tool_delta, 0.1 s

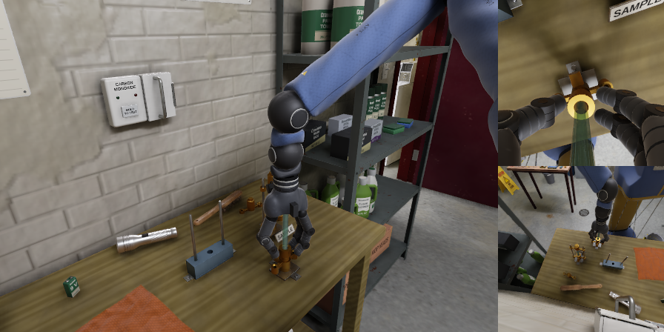R 78 502 635, 1 100 0, 93 -1 37, 36, tips 0 -30 177, 15 28 178, -15 29 178. Base. Camera 1415, -1 39 92, 100 3 0

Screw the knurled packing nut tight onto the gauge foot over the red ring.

R499501500500500452501t500500500i500500500m500500500 B500500500
